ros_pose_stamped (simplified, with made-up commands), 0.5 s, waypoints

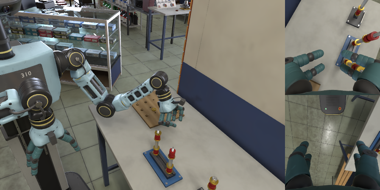R 412 -8 292, 0 0 -100, 0 100 0, 112, tips 19 -66 131, 19 66 131, -19 66 131, -19 -66 131. L 493 485 177, 48 8 -87, 18 -98 1, 35, tips 19 25 110, 19 -26 110, -19 -26 110, -19 25 110. Base. Camera 883 -94 802, -60 57 -57, 67 74 3
right_pose: {position: {x: 0.4118, y: -0.0079, z: 0.2922}, orientation: {x: 0.000, y: -1.000, z: 0.000, w: 0.001}}
right_gripper: {position: 0.1117}
right_thumb: {thumb_x: 0.0186, thumb_y: -0.0658, thumb_z: 0.1312}
right_index: {index_x: 0.0186, index_y: 0.0657, index_z: 0.1312}
right_middle: {middle_x: -0.0186, middle_y: 0.0657, middle_z: 0.1312}
right_ring: {ring_x: -0.0186, ring_y: -0.0657, ring_z: 0.1312}
left_pose: {position: {x: 0.4930, y: 0.4848, z: 0.1767}, orientation: {x: -0.964, y: -0.089, z: -0.250, w: 0.019}}
left_gripper: {position: 0.0348}
left_thumb: {thumb_x: 0.0186, thumb_y: 0.0254, thumb_z: 0.1101}
left_index: {index_x: 0.0186, index_y: -0.0255, index_z: 0.1103}
left_middle: {middle_x: -0.0186, middle_y: -0.0257, middle_z: 0.1100}
left_ring: {ring_x: -0.0186, ring_y: 0.0251, ring_z: 0.1099}
base: {forward: 0.0000, left: 0.0000, turn_left: 0.000}

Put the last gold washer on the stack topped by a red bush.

right_pose: {position: {x: 0.4118, y: -0.0080, z: 0.2922}, orientation: {x: 0.000, y: -1.000, z: 0.001, w: 0.001}}
left_pose: {position: {x: 0.3479, y: 0.6129, z: 0.1134}, orientation: {x: -0.949, y: -0.092, z: -0.301, w: 0.031}}
left_gripper: {position: 0.0350}
left_thumb: {thumb_x: 0.0186, thumb_y: 0.0261, thumb_z: 0.1100}
left_index: {index_x: 0.0186, index_y: -0.0257, index_z: 0.1104}
left_middle: {middle_x: -0.0186, middle_y: -0.0260, middle_z: 0.1098}
left_ring: {ring_x: -0.0186, ring_y: 0.0248, ring_z: 0.1093}
